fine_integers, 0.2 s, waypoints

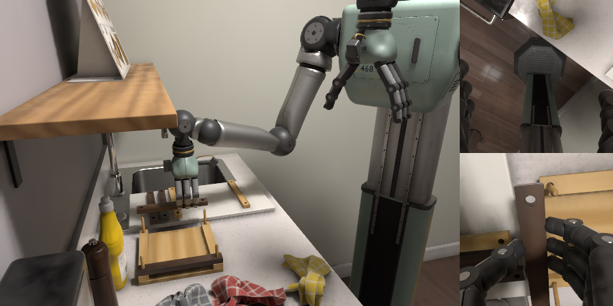R 537 -372 1008, 0 1 -100, 53 85 0, 18, tips 0 -19 144, 23 16 146, 0 16 147, -23 16 147. L 406 63 1327, 0 0 -100, 0 -100 0, 126, tips 0 76 145, 23 -74 147, 0 -74 147, -23 -74 147. Base. Camera 1057 343 1465, -66 -67 -33, -71 70 -1
53732,-37152,100753,-8623,-30192,-77,1783,0,-1948,14403,2303,1605,14608,0,1605,14653,-2303,1609,14663,40603,6304,132691,-31399,-12,38,12610,0,7575,14485,2303,-7408,14653,0,-7408,14653,-2303,-7408,14653,0,0,0

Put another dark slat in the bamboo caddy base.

53950,-36685,100744,-8566,-30248,-48,324,0,752,13106,2303,285,14065,0,95,14058,-2303,101,14066,40588,6302,132696,-31404,-11,21,12610,0,7575,14485,2303,-7408,14653,0,-7408,14653,-2303,-7408,14653,-13,22,3
